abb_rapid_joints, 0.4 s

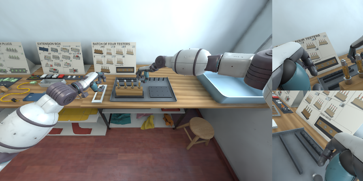R joints 121 35 -109 81 111 -32 3, 852 -37 45, -18 27 -95, 80 60 2, 11, tips 24 36 133, 26 81 136, 8 54 92. L joints 41 51 -14 128 33 -45 43, 703 217 134, 45 -39 -80, -85 7 -51, 10, tips 24 -36 133, 26 -80 135, 9 -54 93. Torso joints 393. Base. Head 0 45. Camera 231 0 546, 71 0 -71, 0 -100 0
T_ROB_R: MoveAbsJ [120.6,34.9,-108.8,81.1,111.3,-31.5,2.5], vmax, fine, tool0;
T_ROB_R: g_MoveTo 11.3;
T_ROB_R: Set_thumb [23.8,35.8,133.4];
T_ROB_R: Set_index [26.0,80.6,135.6];
T_ROB_R: Set_middle [8.4,54.4,92.5];
T_ROB_L: MoveAbsJ [41.4,51.3,-14.4,127.9,33.4,-44.8,43.2], vmax, fine, tool0;
T_ROB_L: g_MoveTo 10.4;
T_ROB_L: Set_thumb [24.1,-36.5,133.1];
T_ROB_L: Set_index [25.9,-80.2,135.1];
T_ROB_L: Set_middle [8.9,-54.4,92.8];
Set_torso [393.0];
Set_base [0.0,0.0,0.0];
Set_head [0.0,45.0];

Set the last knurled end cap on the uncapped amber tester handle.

T_ROB_R: MoveAbsJ [126.7,36.3,-121.4,88.0,101.6,-14.7,35.2], vmax, fine, tool0;
T_ROB_R: g_MoveTo 11.4;
T_ROB_R: Set_thumb [23.8,36.3,133.4];
T_ROB_R: Set_index [26.0,80.5,135.5];
T_ROB_R: Set_middle [8.4,54.5,92.2];
T_ROB_L: MoveAbsJ [41.4,51.3,-14.4,127.8,33.5,-44.8,43.1], vmax, fine, tool0;
T_ROB_L: g_MoveTo 10.7;
T_ROB_L: Set_thumb [24.1,-36.2,133.4];
T_ROB_L: Set_index [25.6,-80.2,135.0];
T_ROB_L: Set_middle [8.9,-54.5,93.0];
Set_base [0.1,0.1,0.0];
